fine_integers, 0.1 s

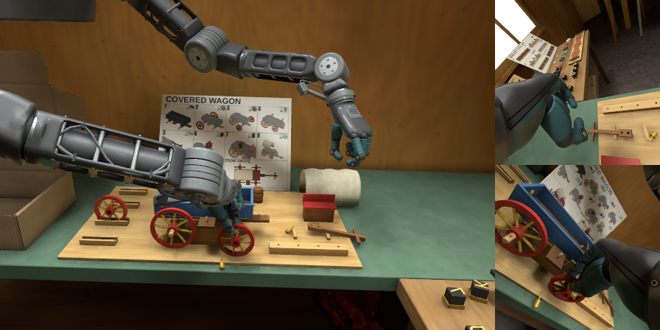R 505 17 910, 20 25 -95, -36 92 17, 3, tips 15 37 125, 24 55 126, 5 56 124, -10 43 56. L 694 217 1013, 0 -2 -100, -75 66 -1, 11, tips 17 -29 106, 18 -65 107, 6 -43 74, -10 -40 66. Base. Camera 797 -569 1308, -37 85 -37, 91 41 3
50509,1668,91025,-5075,28367,3178,280,1538,3737,12472,2431,5484,12562,506,5550,12445,-1002,4306,5607,69425,21693,101330,12927,-28570,234,1061,1749,-2878,10643,1785,-6541,10745,630,-4337,7378,-1016,-4043,6592,0,0,0

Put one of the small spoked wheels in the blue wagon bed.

50373,2064,91012,-5082,28366,3200,0,1905,5772,11727,2178,4513,12226,498,4700,12002,-1000,4267,5608,69415,21720,101334,12927,-28570,232,1028,1746,-2911,10636,1782,-6553,10751,630,-4338,7390,-1015,-4043,6602,-5,-1,4
